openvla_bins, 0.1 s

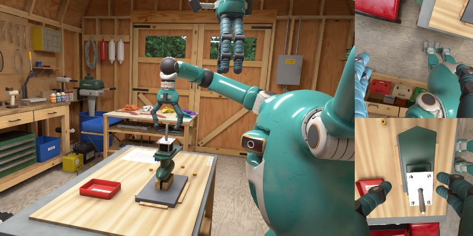R -43 27 1047, -5 98 18, 97 9 -22, 68, tips 0 -43 145, 12 42 147, -12 42 147. L 100 -107 532, -5 98 17, 4 -17 98, 126, tips 0 75 145, 12 -74 147, -12 -74 147. Base. Camera 485, 5 -98 -17

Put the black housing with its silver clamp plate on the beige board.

128 140 123 127 127 129 139 128 128 128 128 128 128 128 128 128 128 128 128 128 128 128 255 128 128 128 128 128 128 128 128 128 128 128 128
